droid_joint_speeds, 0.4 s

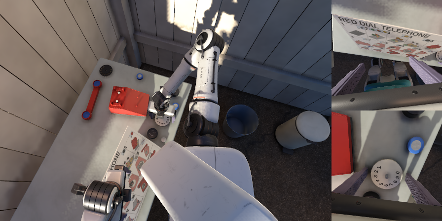R joints 41 103 -90 134 -119 50 -40, 194 -412 14, 0 0 -100, -99 16 0, 108. L joints 111 8 -83 106 -67 94 -80, 302 -33 317, 0 0 -100, 0 -100 0, 128. Torso joints 390. Base. Camera 152 -59 1058, 2 -36 -93, -100 -3 -1

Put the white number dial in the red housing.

[0.00, 0.00, 0.00, 0.00, -0.01, 0.00, 0.01, 0.40, 0.00, 0.00, 0.00, 0.00, 0.00, 0.00, 0.00, 0.00, 0.000, 0.000, 0.000, 0.000]
